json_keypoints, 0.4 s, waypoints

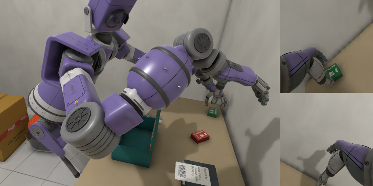R 581 -241 362, 29 26 -92, 95 0 31, 96, tips 15 -12 123, 21 106 124, 4 106 125, -13 107 122. L 681 276 60, 6 -2 -100, -97 24 -7, 64, tips 15 -9 125, 21 -88 126, 4 -89 125, -12 -89 122. Base. Camera 377 -751 591, -12 89 -45, 98 18 8
{"right": {"points": [545.9, -272.3, 472.1, 526.0, -241.2, 344.0, 636.5, -241.3, 379.4], "thumb": [15.0, -12.1, 123.1], "index": [21.1, 105.7, 124.2], "middle": [4.0, 106.4, 125.3], "ring": [-12.5, 106.7, 121.6]}, "left": {"points": [673.6, 277.8, 180.2, 640.5, 285.8, 57.6, 722.2, 265.5, 63.2], "thumb": [15.2, -8.8, 125.0], "index": [21.0, -87.8, 125.9], "middle": [4.1, -88.6, 125.3], "ring": [-12.4, -88.8, 121.6]}, "base": [0.0, 0.0, 0.000]}

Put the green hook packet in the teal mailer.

{"right": {"points": [546.2, -272.5, 471.4, 526.4, -240.7, 343.5, 636.9, -241.4, 378.8], "thumb": [14.9, -12.0, 123.1], "index": [21.1, 105.6, 124.3], "ring": [-12.6, 106.7, 121.6]}, "left": {"points": [674.4, 277.4, 176.2, 639.6, 285.9, 53.4, 725.5, 264.7, 59.7], "thumb": [15.3, -4.6, 124.5], "index": [20.9, -88.1, 125.8], "middle": [4.1, -89.6, 125.3], "ring": [-12.4, -88.6, 121.6]}, "base": [-0.2, -0.1, 0.000]}
